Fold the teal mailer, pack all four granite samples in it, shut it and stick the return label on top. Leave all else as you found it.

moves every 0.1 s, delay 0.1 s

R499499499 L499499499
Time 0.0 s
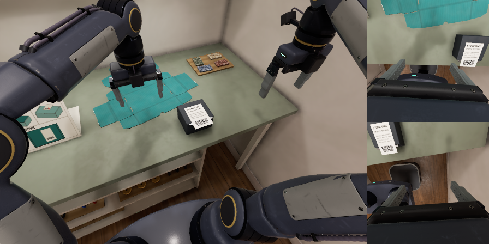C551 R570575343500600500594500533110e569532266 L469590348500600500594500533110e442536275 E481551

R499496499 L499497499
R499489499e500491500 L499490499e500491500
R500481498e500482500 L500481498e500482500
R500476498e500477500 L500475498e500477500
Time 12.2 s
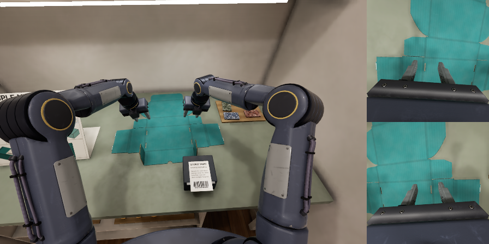C546 R512640407481593533598516511050e559561324 L452640401512594533598484509050e436555311 E496546

R505508559515503498500e486532523 L482509557512498505500
R506515557514502499500 L483515556512498505500
R505522555514502499500 L484522553512498504500
R504525550513502499500 L486525548511498503500
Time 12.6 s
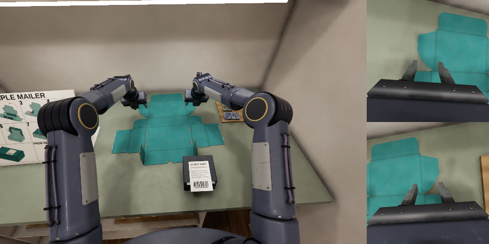C546 R514644429485586549599511511050e555572332 L445644422505589546599489509050e438567320 E496546

R502518531508501499500 L491517530507499502500
hold
L500497499502500500500
hold
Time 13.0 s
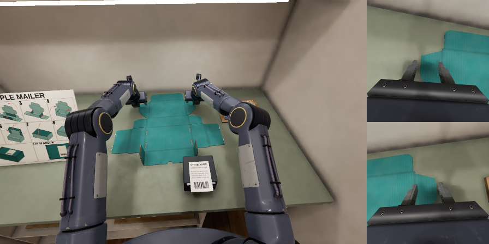C546 R515651443487580558599509510050e550584337 L441651435502584554599491510050e440579327 E496546

hold
hold
hold
R500509500 L501510500
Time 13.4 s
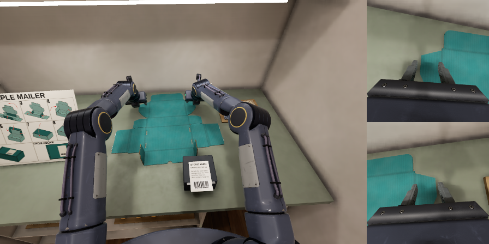C546 R515651443487580559599508510050e550584337 L441651435502584555599491510050e439579327 E496546

R500518500 L502519501
R496516500 L505516501
R492504498 L508504500
R493500497
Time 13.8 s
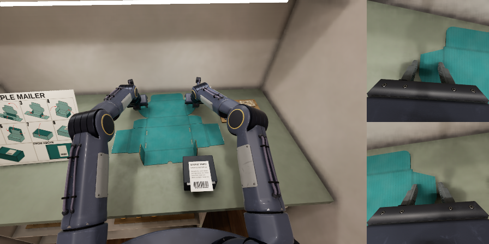C546 R514656443487580559599508510050e548587338 L443656436502584555599491510050e440582329 E496546

R496498498500500501500 L503498499
R496493498500500504500 L504492499500500497500
R496485498500500507500 L505485499501500493500
R492476497499500513500 L509476499502501487500
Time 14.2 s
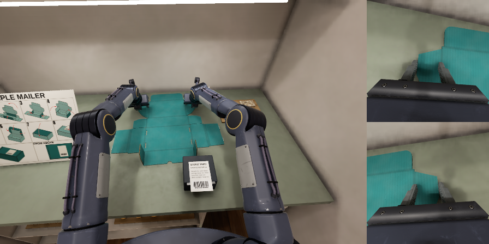C546 R513655443486579559599511509051e550585337 L443655436503584555599489511051e439581328 E496546

R488475497499499516500 L512476499502501484500
R494495498 L506495499
R502517498499499503500 L499517498500501497500
R503520498 L497520498
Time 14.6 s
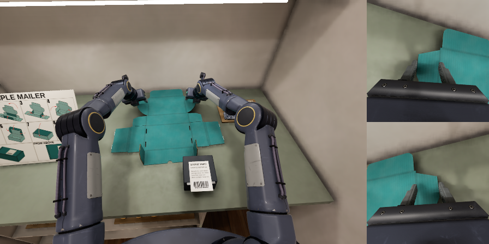C546 R513651443475577558597524509051e555586338 L443651436514581557597476510051e434582327 E496546

L499508498500500499500
R497497498500500504500 L504497498501500495500
R493493498500500508500 L508493499501500492500
R491487498500500510500 L509486500501500491500
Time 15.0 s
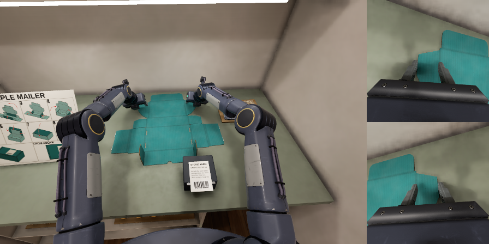C546 R513654443473577558596527509050e557587338 L443654436518580557596472510050e431583327 E496546

R490480498499500509500 L511479500501500491500
R486477497499500508500 L514477500501500492500
R482480496500499506497 L518481500500501494497
R477484496500499504497 L524484502500501496497
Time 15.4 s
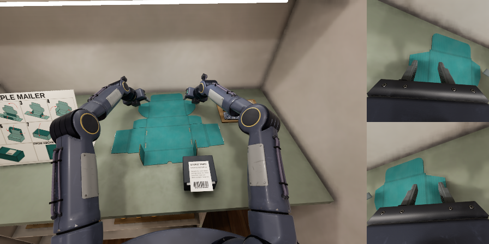C546 R508646443463574557592539509050e558585337 L448646436527577557592461509050e431581326 E496546

R473488496500500503487 L528488502501500497487
R471497496500500503500 L529497501501500498500
R470507496500500502500 L529507501500500498500
R474518497500500502500 L526518502500500498500
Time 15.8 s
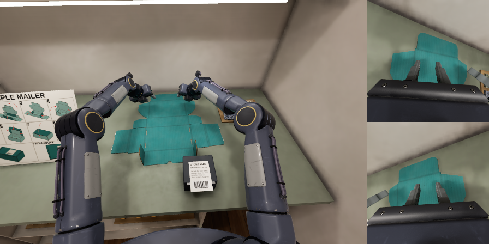C546 R496643441459572556590543509037e551586338 L460643438531576558590457509037e436581328 E496546

R479523497500500502500 L522523501501500497500
R488519497500500503500 L513519499501500497500
R496510497 L504510499500500498500
R500504498500500502500 L501505498500500499500
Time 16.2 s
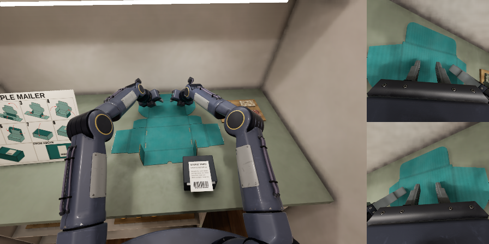C546 R489651441457571556588546509037e549590339 L467651438533574558588454509037e438585329 E496546

R502499499500500500509 L499499498500500501509
R509479499501500493500 L492478497500500507500
R517459498501500485513 L484459495498500514513
R528458492499499483500e496473491 L474459487495501517500
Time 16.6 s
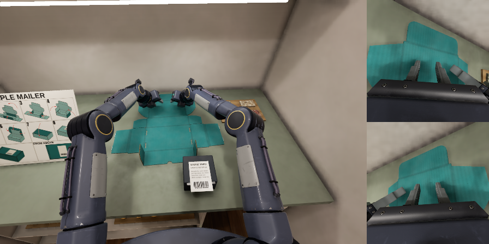C546 R490650440459572556590543509038e548588338 L466650438531576558590457509037e438583328 E496546

R538473487495499483500e506481493 L466474480492502516500
R545491482490498485500e512489496 L459491474488502513500
R543503478487497488500 L462503470485503509500
R535514472485497491500 L472513466483503506500
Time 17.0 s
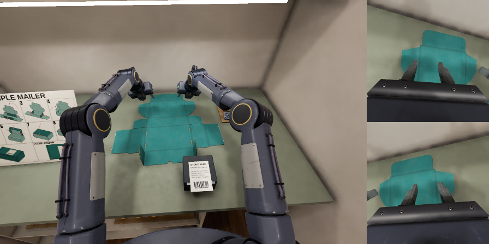C546 R505638436477583551597522509050e550578335 L452638431514586548597479510050e440574325 E496546

R524519467483497493500 L482519463482503504500
R518522464482497494500 L489522461481502502500
R515522464482497495500 L492522461481502502500
R515523462481498495500 L493522460481502502500
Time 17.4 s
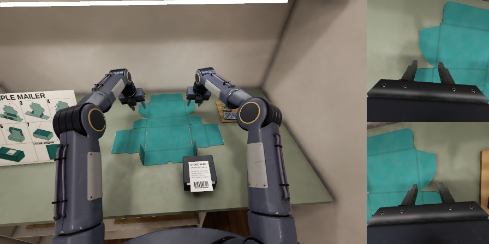C546 R516645424485594529599513510050e554577334 L443645417510596525599487510050e437574324 E496546

R514521465482498495500 L494520463482502501500
R509513477489499497500 L496513476488502500500
hold
R500499498499500500500
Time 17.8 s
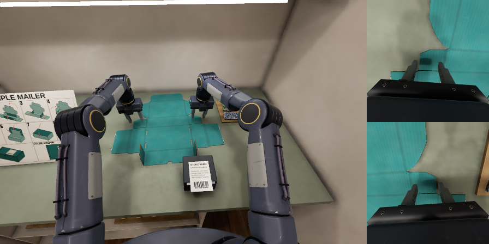C546 R522653411490599507599509510050e556579335 L441653403509600501599491510050e436576325 E496546

hold
hold
hold
hold
R497500514508501500500 L500500514508499501500
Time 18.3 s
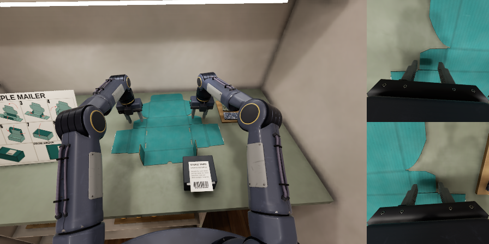C546 R522653411490599506599509510050e555579335 L441653403509600501599491509050e436576326 E496546

R494500530516501501500 L501500531516498502500
R492500537519501502500 L501499538519498502500
R492499538520502502500 L500499539520498502500
R492498538521502502500 L500499538521498502500
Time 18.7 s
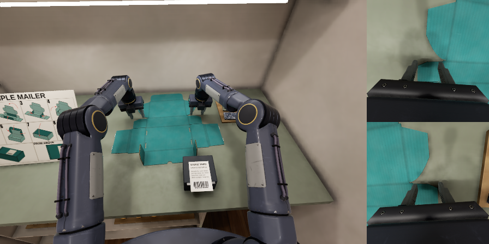C546 R520653421489597523599509510050e554580336 L441653413507598518599491510050e437577326 E496546

R492497537521502502500 L500498538521498502500
R492498537520502502500 L500497538520498502500
R492499535519502502500 L500498536519499502500
R494504522513501502500 L501504523513499502500
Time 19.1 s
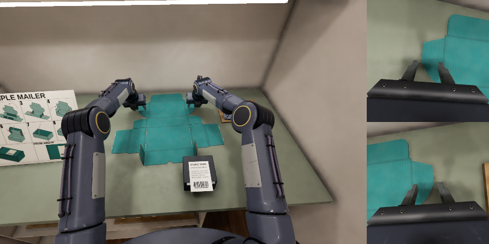C546 R516653439488584552599509510050e550584337 L441653432503588548599491510050e439580328 E496546

R497509508 L500509508
R499509500502500500500 L502509500
R498506499 L502507499
R496502499 L504502500
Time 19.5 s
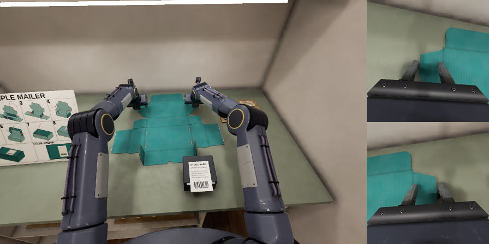C546 R514656443487580559599509510050e549586338 L442656436501584555599492510050e440582328 E496546

R495501498 L506500499
R495501498 L505500499
R496500498 L502499499500500499500
R496495498499500504500 L502494499500500496500
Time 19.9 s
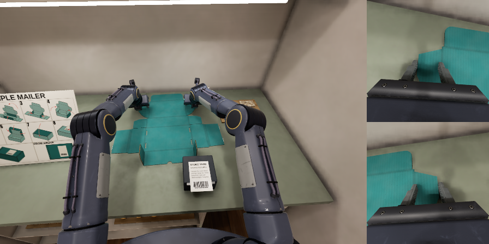C546 R513657443488579560599508509050e548586338 L443657436501583555599492510050e441582329 E496546

R496489498499499507500 L502488499501501494500
R496483498499499509500 L504483499501501492500
R495482498499500510500 L506481499501500490500
R493482498499500511500 L508482499501500489500
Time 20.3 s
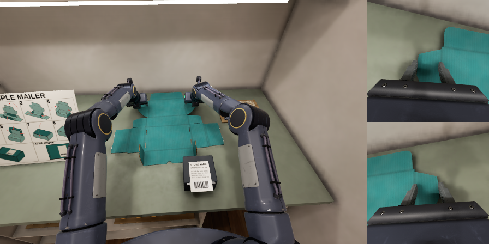C546 R513652443481579558598516509051e552585337 L443652436508583556598484510051e436581327 E496546

R490482497499499511500 L511483499501501489500
R486483497499499510500 L514483500501501490500
R483485496500499509500 L517485500501501490500
R484490496500499507500 L517491499
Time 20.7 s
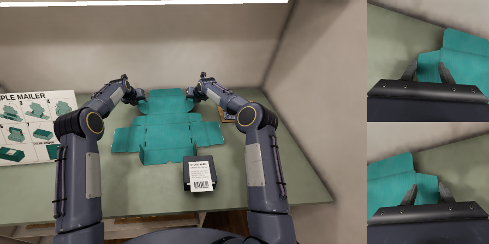C546 R513647443474577558596526508052e555584337 L443647436516581557596474510052e433580326 E496546

L505495499
hold
hold
R503499498500499499500 L496498498500500501500
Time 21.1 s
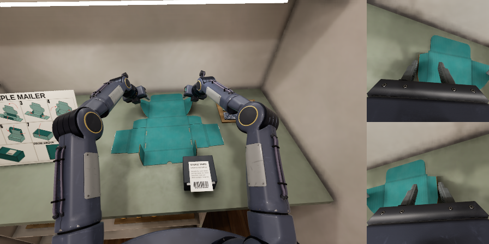C546 R509644443469576558594532509050e556583337 L447645436521580557594468509050e433579326 E496546

R508500499500500497500 L491499498500500503500
R512506499500500496500 L488507497500500504500
R512515499501500496500 L488516497500500504500
R508521499501500496500 L493521498500500504500
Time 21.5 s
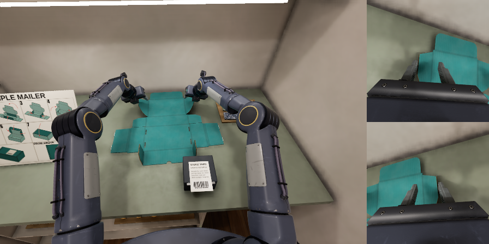C546 R513646443472577558596528509050e556584337 L443647436518581557596472510050e432580326 E496546

R501520499500500497500 L499520499500500503500
R499511499 L502512499
R499504499500500500500
R497497498500500504500e506507502 L504496499500500496500
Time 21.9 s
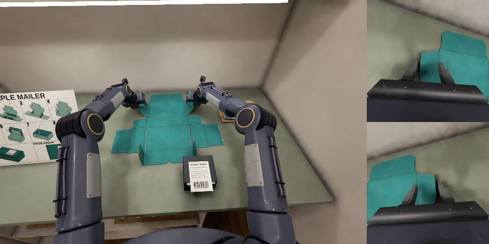C546 R513653443475578558597524509050e555586338 L442654436515581556596476510050e433582327 E496546

R492494497500500508500 L508494499501500493500
R491488498499500509500 L509488500501500491500
R489482498499500509500 L511483500501500490500
R485481497499500508500 L515481500501501492500
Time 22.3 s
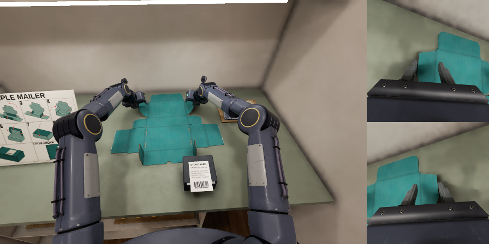C546 R511650443468575557594534509050e559587338 L445650436523579557594466509050e430582326 E496546

R481482496500500507497 L520482500500501494497
R475485496500499505500 L525484501500500496500
R470488496500499503487 L530488501500500496487
R470497496500500502500 L530497502501500497500
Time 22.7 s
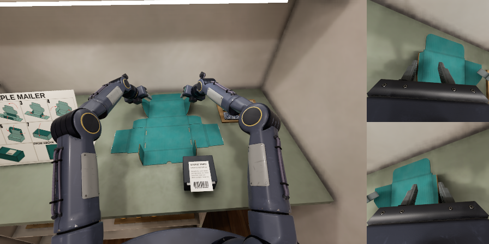C546 R503643442461573557591542509042e555585338 L453643437529577557591459509050e433580327 E496546

R469506496500500503500 L531507502501500497500
R473517496500500503500 L528517501500500497500
R478523496500500503500 L523523501500500497500
R487520497 L513520500
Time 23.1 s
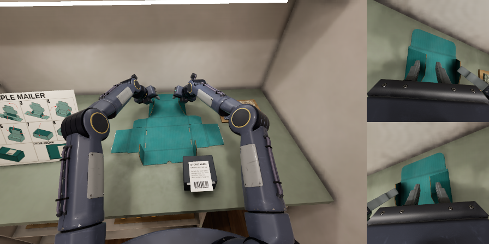C546 R492646441459571557589544509037e550587338 L463646438531575558589456509037e437582328 E496546

R495512498499500502500 L504512499501500498500
R500504498500500502500 L500504498
R502500498500500500509 L498500498500500500509
R509480499500500493500 L492480497499500507500
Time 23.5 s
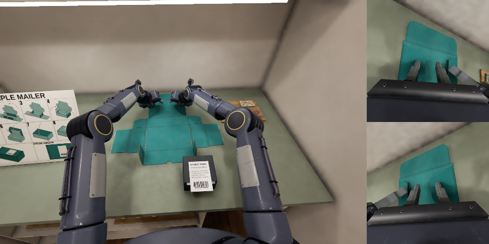C546 R489652440457570557588547508037e549591339 L467652438534574559588453508037e437585329 E496546

R518460498501500485513 L483460495498500514513
R529458492499499483500 L474458488495501517500
R539472486495498483500 L465472480492502516500
R544492482490497486500 L461491474488503513500
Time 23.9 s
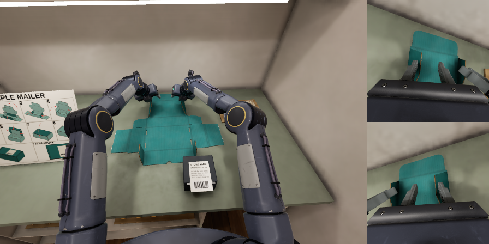C546 R496640439469577556594531509050e547581336 L460640436522580555594468509050e441577327 E496546

R544503478486497487500 L461503469485503510500
R535514472483497490500 L471513466483503506500
R525519467482497493500 L481519462481503504500
R517521464482497495500 L490521462481502502500
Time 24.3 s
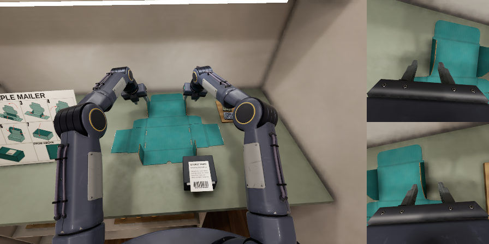C546 R514641429483591537599515509050e553577334 L445641422511593534598485510050e437574324 E496546

R515522463482498495500 L493522461481502502500
R514522464481498495500 L493522461481502502500
R513520466482498495500e502514506 L493520464483502501500
R509512478489499497500 L496513477489501500500
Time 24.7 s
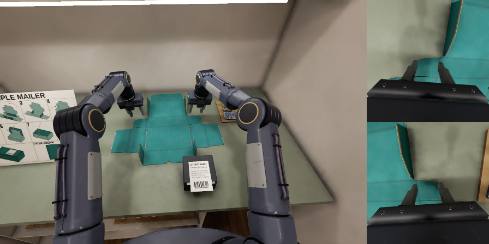C546 R519650416488598515599510509050e554578335 L442649409509599511599490510050e437575325 E496546

hold
R500500497499500500500 L501499497
hold
hold
